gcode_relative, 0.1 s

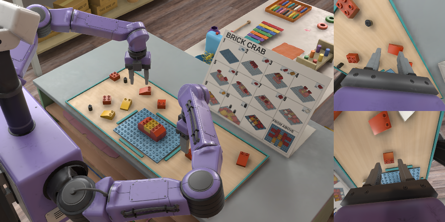R 493 -183 63, 0 1 -100, -100 -10 0, 46. L 567 190 69, 0 -1 -100, 74 -67 1, 46. Base. Camera -112 -772 1004, 47 55 -68, 76 -65 0

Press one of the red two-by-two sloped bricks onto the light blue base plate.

G4 P0
